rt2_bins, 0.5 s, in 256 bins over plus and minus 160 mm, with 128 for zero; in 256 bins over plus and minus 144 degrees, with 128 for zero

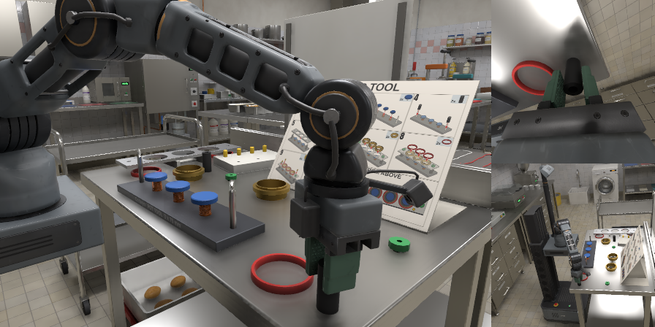R 321 -537 49, 0 1 -100, -33 -94 -1, 28. Base. Camera 24 -754 273, 60 76 -24, 78 -62 -1

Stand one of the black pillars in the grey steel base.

0 128 131 140 128 128 128 211 128 128 128
